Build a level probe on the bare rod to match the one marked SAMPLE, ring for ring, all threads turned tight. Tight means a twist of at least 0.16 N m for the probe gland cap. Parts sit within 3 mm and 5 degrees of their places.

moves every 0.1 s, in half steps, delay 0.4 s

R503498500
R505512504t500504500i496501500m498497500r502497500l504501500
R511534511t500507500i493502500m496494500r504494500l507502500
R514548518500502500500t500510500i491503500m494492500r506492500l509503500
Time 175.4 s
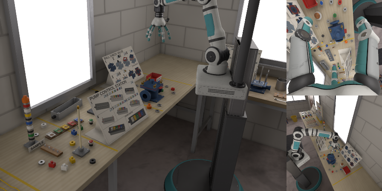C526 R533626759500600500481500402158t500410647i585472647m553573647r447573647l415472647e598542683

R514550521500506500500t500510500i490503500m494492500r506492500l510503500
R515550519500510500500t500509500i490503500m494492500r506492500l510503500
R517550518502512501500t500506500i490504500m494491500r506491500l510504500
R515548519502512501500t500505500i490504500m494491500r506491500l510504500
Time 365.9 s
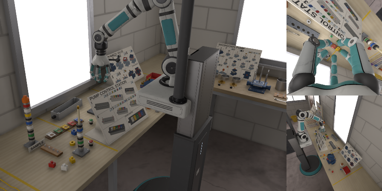C526 R451659634499600500421499438041t500471647i527491646m517523647r483523647l473492647e533537612

R591516565501508498500
R591520565501508498500
R590524567501506498500
R587528567501506498500
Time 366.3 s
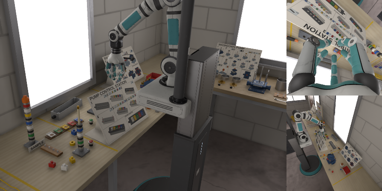C526 R471660647500600500418499442041t500471647i527491646m517523647r483523647l473492647e544536610

R584534568501508498500
R581540568501508498500
R580548567501506498500
R575552566501506498500
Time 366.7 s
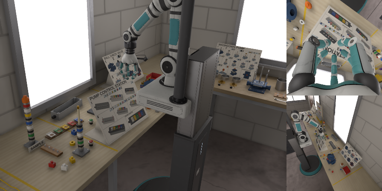C526 R491665661500600499415499447041t500471647i527491646m517523647r483523647l473492647e546536609

R573558566503506500500
R569564564503508500500
R568568563501508498500
R566570561501506498500
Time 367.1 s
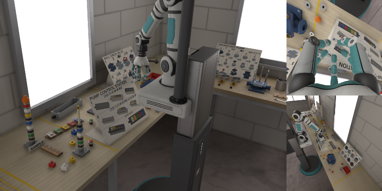C526 R508675675499600499412499452041t500471647i527491646m517523647r483523647l473492647e542537619

R563574559501506498500
R559578558501508498500
R557580557501508498500
R554578554503506500500
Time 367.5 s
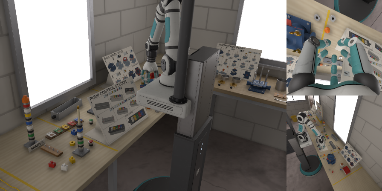C526 R523689688499600499410499457041t500471647i527491646m517523647r483523647l473492647e540542638

R544568544503504500500
R533554533
R519530518
hold
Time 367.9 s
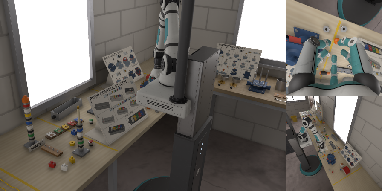C526 R536705701499600499408499461041t500471647i527491646m517523647r483523647l473492647e542553659

R501498498501500498500
hold
hold
hold
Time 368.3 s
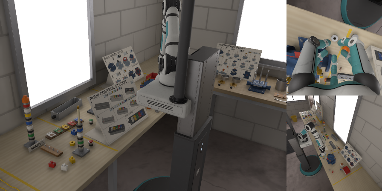C526 R542715707499600500407499463041t500471647i527491646m517523647r483523647l473492647e545559667

hold
R497498498
hold
R498500496
R500500497
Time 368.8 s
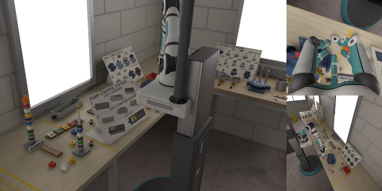C526 R542715707500600500407500463041t500471647i527491646m517523647r483523647l473492647e544558667

hold
hold
R498518499
R497538498
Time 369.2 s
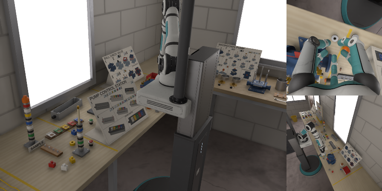C526 R541715706500600500407500463041t500471647i527491646m517523647r483523647l473492647e544558667

R497554498
R497562498
R498562499
R500556497
R501544498
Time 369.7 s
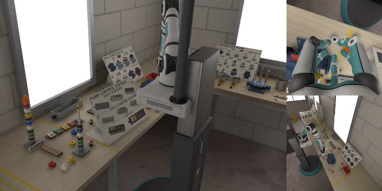C526 R541721706500600500407500463041t500471647i527491646m517523647r483523647l473492647e543564672

R500532497t500502500i499500500m498498500r501498500l502500500
R500518500t500506500i495501500m497496500r503496500l505501500
R501508498m496495500
R501504498t500506500i495502500m497496500r503496500l505502500
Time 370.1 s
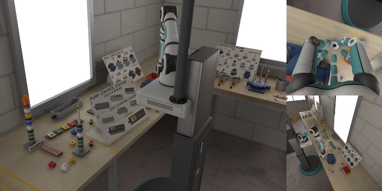C526 R541734706500600500407500463041t500471647i527491646m517523647r483523647l473492647e543574680

Rt500506500i495502500m497495500r503496500l505502500
Ri495502500m497495500r503496500l505502500
R500504497t500500499i499500500m500499500r501499500l505502500
R500502497t500503499i497501499m498497499r502497499l502501499
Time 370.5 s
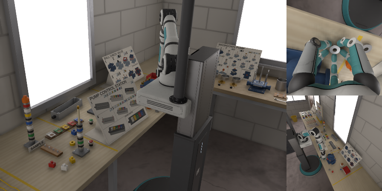C526 R541737706500600500407500463032t500476647i523492647m514519647r486520647l477492647e542576682

R500482497t500510495i489504494m493491494r507491494l510503494
R499456494t500516492i481506489m488484489r512484489l517506489
R494426485500496500500t500518490i477508485m485479485r515480485l522507486
R487408475500494500500i477507486r514481486
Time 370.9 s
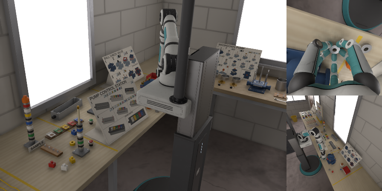C526 R541737707500600500407500463029t500477647i521493647m513518647r487518647l481494648e542576681

R480400467500492500500i478507487
R472402461500490500500m487480486
R465406457500490500500
R459410455499490502500
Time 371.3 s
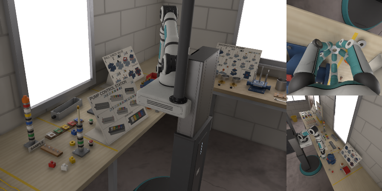C526 R540726705500600500408500461025t500480647i520493646m512518647r488517646l482494646e542564672

R454414452499490502500
R450420451499490502500
R444424449500490500500
R438430447498490499500
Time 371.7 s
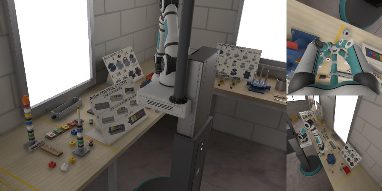C526 R533705696500600501411500455025t500480647i520493646m512517647r488517646l482494646e540548652

R433436446497490500500
R430442446499490502500i479508487l520506488
R429446442499490502500
R425450440499490502500
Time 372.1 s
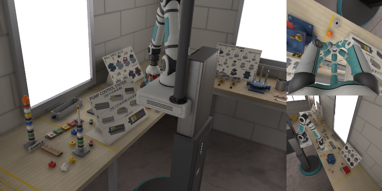C526 R521688685500600501415501448025t500480647i520493646m512517647r488517646l482494646e539539630

R426456435499490502500
R426460432497490500500
R428464429497488500500
R431466426499488502500
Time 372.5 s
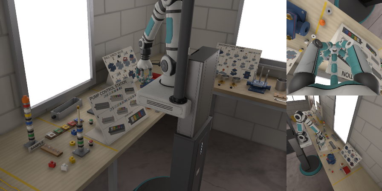C526 R506675673500600501419501442025t500480647i520493646m512517647r488517646l482494646e543536614

R433470423498490503500
R433474420498490503500
R434480419499490502500
R437484415497490500500t500517491i479509487m488479486r513480487
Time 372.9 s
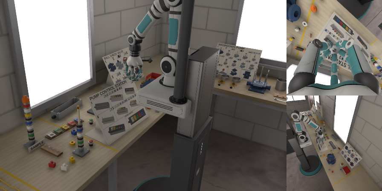C526 R490667658501600501424501435025t500480647i520493646m512517647r488517646l482494646e548536608

R438486414497490500500
R439488412499490502500
R441490409499490502500
R443494407497490500500
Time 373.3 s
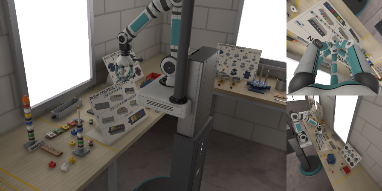C526 R476662640500600501429501430025t500480647i520494646m512517647r488517646l482494646e549536607

R444496409497490500500
R443494410499490502500
R444494409499490502500
R443494407497490500500
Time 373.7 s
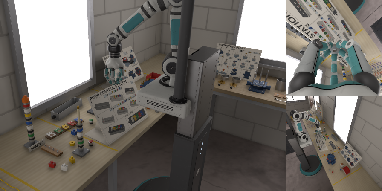C526 R463659620500600501435501424025t500480647i520494646m512517647r488517646l482494646e543536608

R443494407497490500500
R444494409497490500500
R444492409499490502500
R444492409499490502500
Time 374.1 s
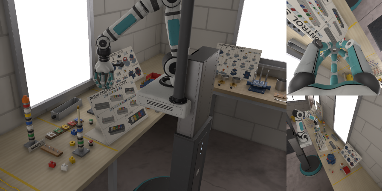C526 R451658600500600501440501420025t500480647i520494646m512517647r488517646l482494646e532537606

R446492410499490502500i479508488m488478486r514481487l520508488
R449492412497490500500
R458492427
R469492445499498502500
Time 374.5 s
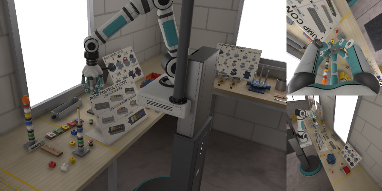C526 R438657580500600501447501415025t500480647i520494646m512517647r488517646l482494646e521540600

R485494471
hold
hold
Ri478509487l520506488
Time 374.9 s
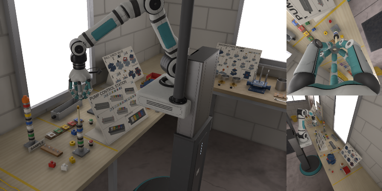C526 R428656562501600501452501413025t500480647i520493646m513517647r488517646l482495646e511545593

R502498501
hold
hold
R505498504
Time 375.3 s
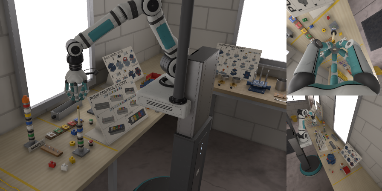C526 R426655560500600500452500413025t500480647i520493646m513517647r488517646l482495646e511545593

hold
hold
hold
R499514504
R498530506
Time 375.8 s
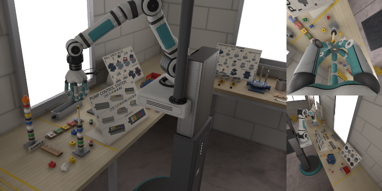C526 R426655560500600500452500412025t500480647i520493646m513517647r488517646l482495646e511545593

R499536504
R500532503
R502524501i479510486l520505488
R503518502
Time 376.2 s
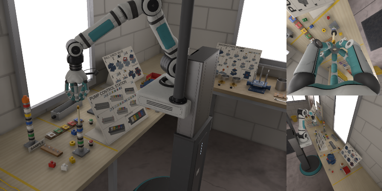C526 R426658560500600500452500412025t500480647i520493646m513517647r488517646l482495646e509546593

R504512501
R504510501
hold
R502500501
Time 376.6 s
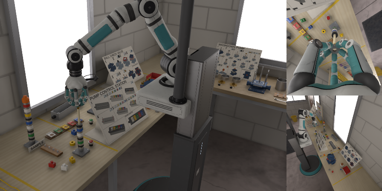C526 R426665561500600500452500412025t500480647i520494646m513517647r488517646l483494646e506548592

hold
hold
R502518501491500493500t501515492i480509488m489480487r512482488l517506490
R500536503484502485500t501513494i483508490m491482489r510485490l514505492
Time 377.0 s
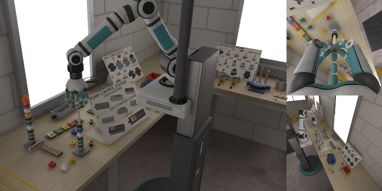C526 R426667561500600500452500412025t500480647i520494646m512517647r488517646l483494646e506548592

R497544508479508481500t501511495i485507492m492484491r509487492l512504494
R497544508476512479500t501510495i487506493m493485492r508488493l511504494
R498542509473512479500t501510495i488506493m493486492r507489494l509503495
R498544509473514479500t501509496i488507493m493488493r505490495l508502496
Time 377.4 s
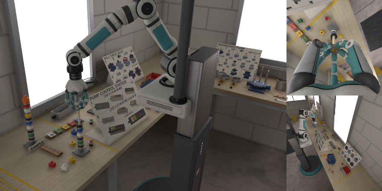C526 R426671561505600494451498413025t500480647i520494646m512517647r488517646l482494646e502550592

R498548509472514478500t501508497l506500498
R498548509470514480500t501507497i488507494m490489493r506493496l505499499
R498548509472514484500t501506498m489489493r506494497l505498499
R499544507475512486500t501505498i490506495m491492495r504496498l503499499
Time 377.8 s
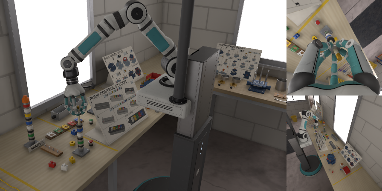C526 R425679561519595475442490419026t500480646i522493647m516517647r488516646l484496645e491557595

R498532506485508491500t500501499i496502498m496497498r501498499l501500499
R499516504t500499500i499500500m499499500r499500500l500501500
Ri499500499m499500499l499501500
R499500504t500499500i499500499m499500499r499501500
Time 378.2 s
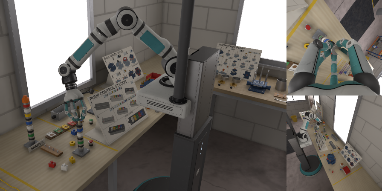C526 R425688562528584454433483428026t500481646i523492648m518518648r488515646l484495645e482566600

Rt500499500i501500499m501501499r499501500l498500500
Rt500497500i503499500m502503500r498503500l496499500
R504496501t500493500i506498500m502505500r496506500l492497501
Rt500491500i507498500m502506500r495508501l490496502
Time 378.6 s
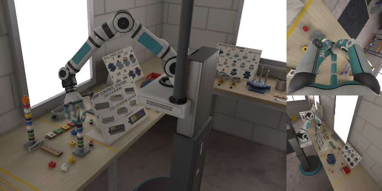C526 R424691563529583452432483429028t500479647i523492647m517518648r488515646l483496645e480568601

Ri504499499m500504499l491496501
hold
Rr499502500
R504498501m499501500
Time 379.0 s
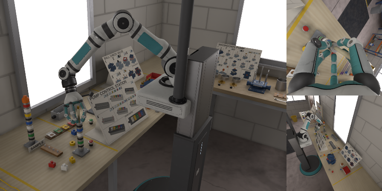C526 R424691563529583452432483429039t500473647i528490647m519523647r484520646l477493646e480568601

hold
hold
R503498500
hold
R499494507502500501500
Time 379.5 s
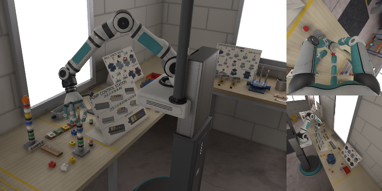C526 R425691563529583452432483429045t500469647i529490646m518525647r482525647l471491646e480568601

R492486519508500506500
R483478535517500511500
R474468550525500514500
R466464560528500516500
R463462565531498519500
R458472564531498519500t500502500i498501500m499498500r501498500l502500500
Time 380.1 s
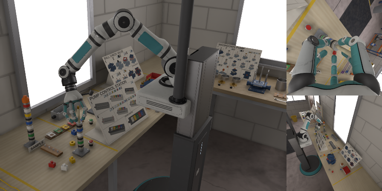C526 R422689567526587457432484428045t500469647i530490646m518525647r482525647l471491646e482566601

R452488559531498519500t500504499i496502499m497496499r503496499l504501499
R448512548531498519500t500501500i499500500m499499500r501499500l500500501
R449538534531498519500t500501500i499500500m499499500r501499500l501500500
R455562516525498517500r500501500
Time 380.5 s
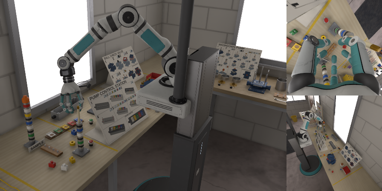C526 R413682581514596477434492425045t500470647i529490646m518525647r482524647l471491646e487561602

R464582497
R481592482503498502500
R498596470
R512594461500498503500
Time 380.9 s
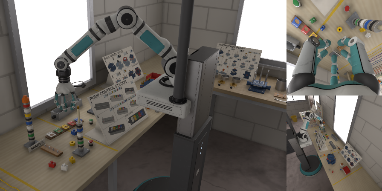C526 R401690589501600498436499423040t500472646i527491646m517523647r483523646l473491646e482566600

R523590457499496502500
R527580462
R525564471
R519540482
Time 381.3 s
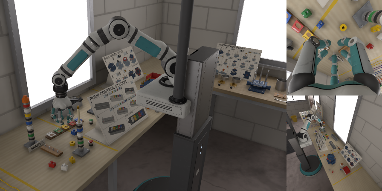C526 R399710583500600500437500422040t500472646i527491646m516523647r483523646l473491646e473578596

R512514491
R506500499
hold
hold
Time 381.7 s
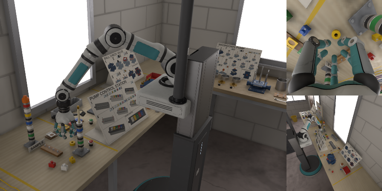C526 R404725577500600500438500421040t500472646i527491646m516523647r483523646l473491646e470585591

R516508505
R531522509502500501500
R531534509
R524542506
R512540504
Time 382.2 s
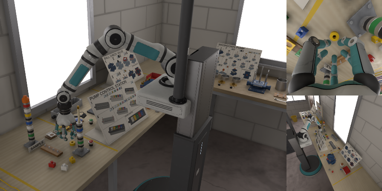C526 R404725577500600499438499421040t500472646i527491646m516523647r483523646l473491646e470585591

R504532501t500501500m499499500r500499500
R502518501t500505500i496501500m497496500r502497500l504501500
R503510500
Rt500505500i496502500m497496500r503497500
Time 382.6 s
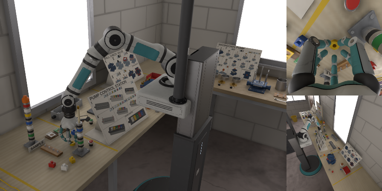C526 R410734578500600500438500421040t500472646i527491646m516523647r483523646l473491646e468589591

Rt500505500i496502500m497496500r503497500l504502500
Rt500505500i496502500m497496500r502497500l504502500
Rt500505500i496501500m497496500r502496500
R502500501t500499500i500499500m501500500r502496500l504501500
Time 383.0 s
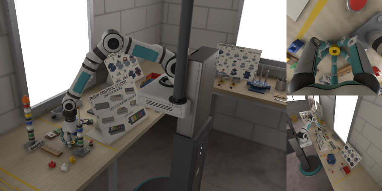C526 R410737578500600500438500421033t500476646i524492646m514520646r485521646l476492646e467591591

R503482502t500504498i495502498m496495497r503496498l505501498
R503456502t500510494i486505492m491488492r508489492l513504492
R503422500500504500500t500517491i479507487m486482487r512484487l520507487
R503402500500510500500i478507487m486482487r513483488l520507488
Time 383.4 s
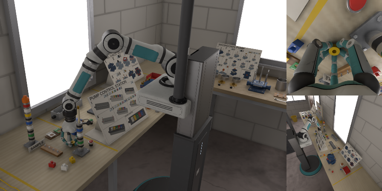C526 R410737578500600500438500421027t500479647i522493647m513518647r487518647l479493647e468591591

R503392500500514500500i479507488l520506489
R503392500501516498500r512484489
R503392500501516498500
R503392500500516500500i480506488m487482487r513484488l520505488
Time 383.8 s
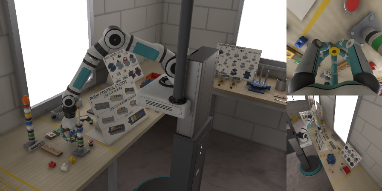C526 R410726578500600500437500423024t500480646i520494646m512517646r488517645l481494645e473580592

R507392498500516500500
R506392495500516500500
R509394492500516500500
R515396487498516499500
